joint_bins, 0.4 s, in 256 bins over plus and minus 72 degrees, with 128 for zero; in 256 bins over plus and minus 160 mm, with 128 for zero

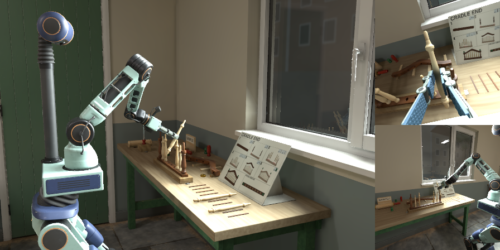R joints 2 42 61 121 61 -67 126, 549 316 253, 85 7 -53, 7 -100 -1, 16. Torso joints 326. Base. Camera -91 -1441 592, 38 92 -15, 93 -38 0

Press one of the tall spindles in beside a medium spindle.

95 147 111 115 101 99 143 0 128 128 128 128
